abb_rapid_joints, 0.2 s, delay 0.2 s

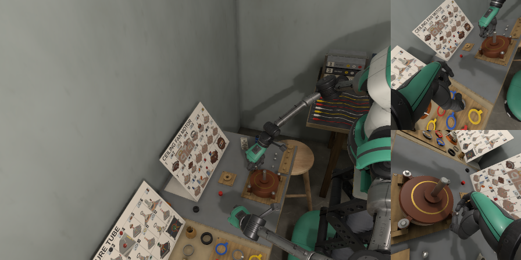R joints 48 36 -78 89 55 -40 0, 461 -42 58, -1 -1 -100, 59 81 -2, 5, tips 18 33 106, 18 62 108, 7 43 67, -10 40 59, -22 40 54. L joints 73 88 -95 110 107 -36 -25, 400 319 188, -11 -14 -98, -82 58 1, 31, tips 16 -15 107, 16 -78 108, 6 -44 75, -10 -40 66, -22 -39 59. Torso joints 359. Base. Camera 238 836 1235, 37 -62 -70, -91 -39 -13
T_ROB_R: MoveAbsJ [48.5,36.2,-77.8,89.3,55.1,-39.6,0.2], vmax, fine, tool0;
T_ROB_R: g_MoveTo 4.9;
T_ROB_R: Set_thumb [18.2,32.8,106.0];
T_ROB_R: Set_index [18.1,62.0,108.4];
T_ROB_R: Set_middle [6.6,43.4,66.6];
T_ROB_R: Set_ring [-9.7,40.1,59.1];
T_ROB_R: Set_little [-21.6,40.2,53.9];
T_ROB_L: MoveAbsJ [73.1,88.0,-95.0,109.6,107.3,-36.1,-25.4], vmax, fine, tool0;
T_ROB_L: g_MoveTo 30.9;
T_ROB_L: Set_thumb [15.7,-15.1,107.2];
T_ROB_L: Set_index [15.8,-78.5,107.6];
T_ROB_L: Set_middle [6.5,-43.6,74.6];
T_ROB_L: Set_ring [-9.9,-40.1,66.1];
T_ROB_L: Set_little [-21.5,-38.9,59.4];
Set_torso [358.6];
Set_base [0.0,0.0,0.0];

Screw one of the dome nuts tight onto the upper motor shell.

T_ROB_R: MoveAbsJ [53.4,30.5,-77.9,74.4,91.7,-48.9,-56.6], vmax, fine, tool0;
T_ROB_R: g_MoveTo 0.0;
T_ROB_R: Set_thumb [17.2,36.7,106.0];
T_ROB_R: Set_index [18.1,57.0,107.8];
T_ROB_R: Set_middle [6.6,44.1,74.2];
T_ROB_R: Set_ring [-9.7,40.4,66.3];
T_ROB_R: Set_little [-20.9,39.5,59.9];
T_ROB_L: g_MoveTo 31.4;
T_ROB_L: Set_thumb [15.8,-15.2,108.0];
T_ROB_L: Set_index [15.7,-78.3,108.4];
T_ROB_L: Set_middle [5.7,-44.1,74.6];
T_ROB_L: Set_ring [-10.0,-40.2,65.7];
T_ROB_L: Set_little [-21.3,-38.9,59.4];
Set_base [0.0,-0.1,0.0];
